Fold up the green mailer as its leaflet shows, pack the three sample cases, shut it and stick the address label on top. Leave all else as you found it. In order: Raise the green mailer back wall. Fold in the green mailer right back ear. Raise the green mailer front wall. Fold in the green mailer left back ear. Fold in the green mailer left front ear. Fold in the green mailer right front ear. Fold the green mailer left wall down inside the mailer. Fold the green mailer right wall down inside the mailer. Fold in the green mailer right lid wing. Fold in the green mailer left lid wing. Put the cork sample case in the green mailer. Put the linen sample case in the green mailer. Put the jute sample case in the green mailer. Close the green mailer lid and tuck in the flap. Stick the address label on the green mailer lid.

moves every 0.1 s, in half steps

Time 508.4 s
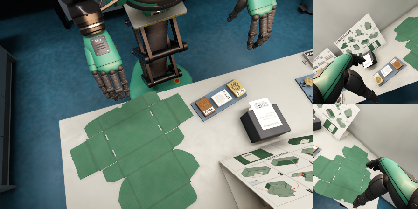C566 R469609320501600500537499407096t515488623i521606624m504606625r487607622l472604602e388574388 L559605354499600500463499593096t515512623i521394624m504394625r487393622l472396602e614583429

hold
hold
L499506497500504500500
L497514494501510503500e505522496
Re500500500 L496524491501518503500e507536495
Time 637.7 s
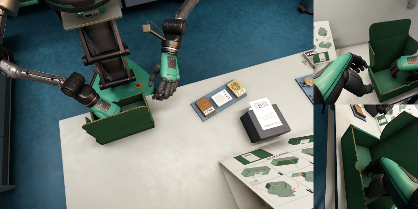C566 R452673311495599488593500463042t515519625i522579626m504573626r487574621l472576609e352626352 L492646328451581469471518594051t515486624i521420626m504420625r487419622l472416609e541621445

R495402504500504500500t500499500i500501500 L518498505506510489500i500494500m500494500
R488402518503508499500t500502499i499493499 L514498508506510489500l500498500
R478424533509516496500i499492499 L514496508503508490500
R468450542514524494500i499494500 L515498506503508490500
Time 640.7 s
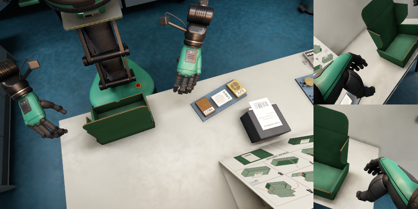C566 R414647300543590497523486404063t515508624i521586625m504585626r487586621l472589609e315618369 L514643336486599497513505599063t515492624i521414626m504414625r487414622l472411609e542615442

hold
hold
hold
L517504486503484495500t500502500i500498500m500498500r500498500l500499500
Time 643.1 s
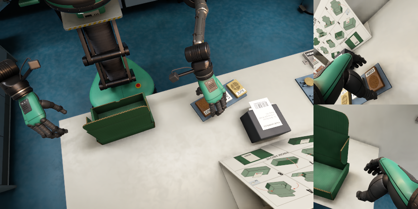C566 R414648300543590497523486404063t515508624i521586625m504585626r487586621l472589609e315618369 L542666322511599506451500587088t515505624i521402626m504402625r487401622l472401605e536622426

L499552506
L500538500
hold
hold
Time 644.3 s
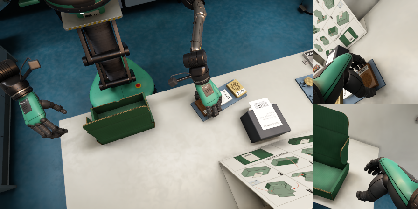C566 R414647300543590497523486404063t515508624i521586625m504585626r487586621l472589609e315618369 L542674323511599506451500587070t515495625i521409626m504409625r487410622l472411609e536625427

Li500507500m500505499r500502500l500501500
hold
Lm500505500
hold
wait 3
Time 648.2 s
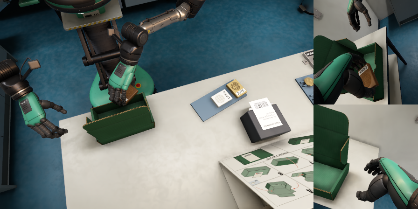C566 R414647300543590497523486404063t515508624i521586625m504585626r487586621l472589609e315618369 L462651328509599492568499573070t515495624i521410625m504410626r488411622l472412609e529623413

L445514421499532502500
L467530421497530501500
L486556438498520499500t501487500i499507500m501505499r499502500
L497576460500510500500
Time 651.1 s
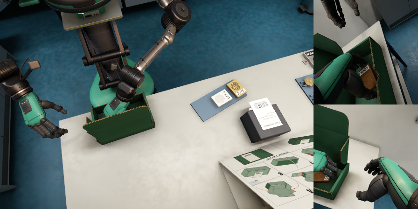C566 R414648300543590497523486404063t515508624i521586625m504585626r487586621l472589609e315618369 L456671312507599490581500559084t515503624i521404625m504404625r487403622l473403606e515631401

L500412509e515462492
L500410521500498500500
L507424542500488500500
L515448565500478500500
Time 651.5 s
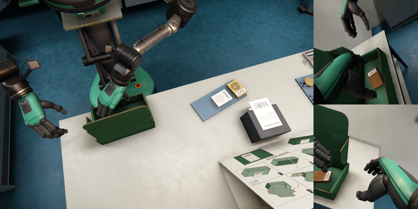C566 R414648300543590497523486404063t515508624i521586625m504585626r487586621l472589609e315618369 L457654318508599490577500563084t515503624i521404625m504404625r487403622l473403606e519624401

L532468576500472500500
L550482577502470501500
L571492566502470501500
L586496555502472501500
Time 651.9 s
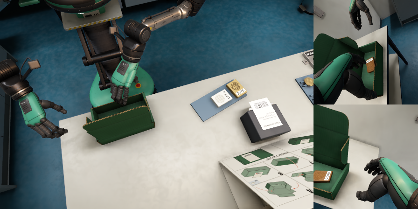C566 R414647300543590497523486404063t515508624i521586625m504585626r487586621l472589609e315618369 L469650333509599492562501578084t515503624i521404625m504404625r487403622l473403606e531623415

L594498548503474499500
L594498544503476499500t500496500i500503500m500503500r501503500l500502501
L592496536500474500500t500494500i500505500m500505500r501505500l500504502
L590496523500472500500t500494500i500505500m500505500r500505500e526468566
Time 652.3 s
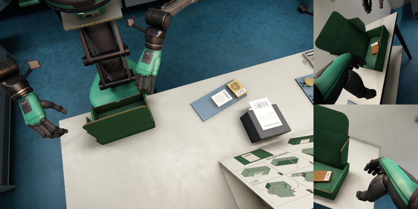C566 R414647300543590497523486404063t515508624i521586625m504585626r487586621l472589609e315618369 L489650341511599494546501589075t515498624i521408625m504408625r488407621l473406607e540619433

L588498509501468498500t500494500i500506500m500505500r500505500l500504502
L587498499501464498500t500497500i500502500m500501500r500505500l500504501
L585498489500462500500t500492500i500504500m500502500
L585498485500462500500t500498500i500501500m500501500
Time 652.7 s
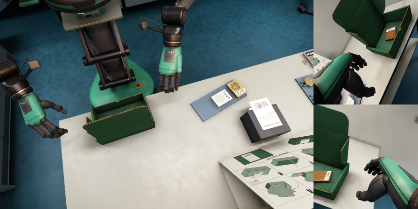C566 R414648300543590497523486404063t515508624i521586625m504585626r487586621l472589609e315618369 L505649341512599497525500597067t515493624i521412625m504410625r488412621l473413610e542614441

L585498482500462500500t500494500i500504500m500503500
L583498481500462500500t500503500i501500500m500502500l499496499
L583498481500464500500i500499500l499496499
L583498481500464500500i500499500l499497499
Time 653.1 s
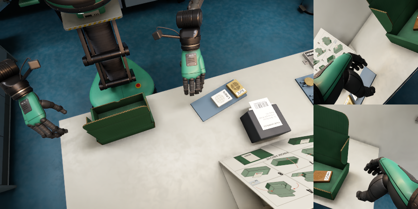C566 R414647300543590497523486404063t515508624i521586625m504585626r487586621l472589609e315618369 L525649336511599501494500600065t515493624i521413625m504413625r488412621l473410609e542614441

L586498480499462497500
L586498480499462497500
L583498481498462499500
L582498483500462500500
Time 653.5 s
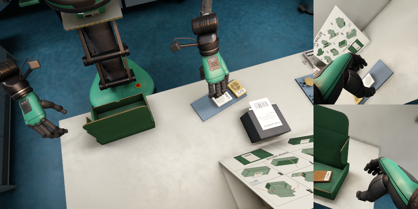C566 R414648300543590497523486404063t515508624i521586625m504585626r487586621l472589609e315618369 L543649332511599504467500594066t515493624i521413625m504413625r488412621l473410609e542615437

L578510485500466500500
L574526490499472497500e495502484
L563554497499484497500e497506496
L550570504
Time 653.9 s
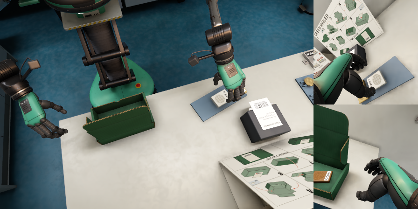C566 R414647300543590497523486404063t515508624i521586625m504585626r487586621l472589609e315618369 L558657330510599506451500587066t515493624i521413625m504413625r488413621l473410609e540616434

L528556506
hold
L500500500
hold
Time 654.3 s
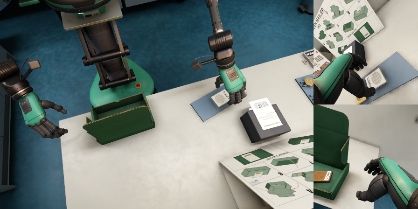C566 R414648300543590497523486404063t515508624i521586625m504585626r487586621l472589609e315618369 L560662331511599506452500587066t515493624i521413625m504413625r488413621l473410609e540617434

hold
hold
L499528502500498500500
L496554503500496500500
L496560503
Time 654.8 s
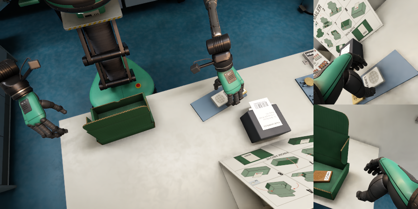C566 R414648300543590497523486404063t515508624i521586625m504585626r487586621l472589609e315618369 L560667331511599506450500587066t515493624i521413625m504413625r488413621l473410609e540619435

L498546499
L500526500
hold
hold
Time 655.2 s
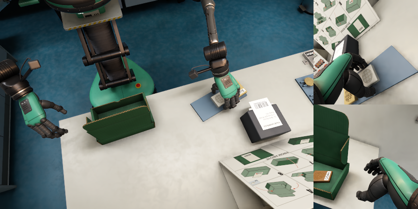C566 R414648300543590497523486404063t515508624i521586625m504585626r487586621l472589609e315618369 L560674331511599506450500587066t515493624i521413625m504413625r488413621l473410609e539621435

Lt500497500i500503500m500503500r500503500l500504500
Lt500491500i500509500m500508500r500509500l500509500
Lt500488500i500512500m500512500r500512500l500512500
Lt500497500i500501500m500501500r500505500l500504500
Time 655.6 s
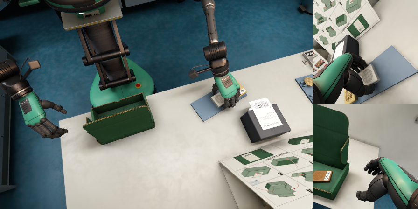C566 R414648300543590497523486404063t515508624i521586625m504585626r487586621l472589609e315618369 L560674331511599506450500587050t515487624i521421625m504421625r488422622l473421609e539621435

Lt500494500i500502500m500499500r500503500l500502500
Lt501487499i500504500m500500499r500501500
Lt501486498i500507499m500503499r500502500
Lt500486498i500509499m500505500l500501500
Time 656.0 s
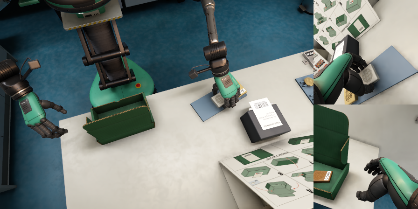C566 R414648300543590497523486404063t515508624i521586625m504585626r487586621l472589609e315618369 L560674331511599506450500587049t516484624i521420625m504420625r488422622l473421609e539621435

Li500510499m500505500r500503499l500503500
hold
Lt500486498
Lr500502500
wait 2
L500498500
L500484500
L500466500
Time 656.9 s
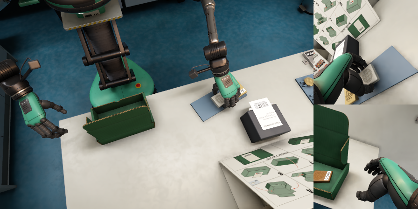C566 R414648300543590497523486404063t515508624i521586625m504585626r487586621l472589609e315618369 L560673331511599506450500587049t515484624i521421625m504421625r487423621l473424609e539621435

L499456502
L497460501
L498476499
L500490500
